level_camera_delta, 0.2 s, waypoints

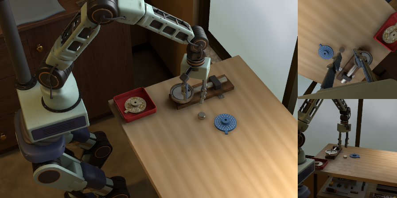R 120 1354 1275, 0 100 0, -96 -1 28, 48. Camera 2273, -3 73 68, 100 4 0

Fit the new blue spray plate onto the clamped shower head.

R561500483499488498500
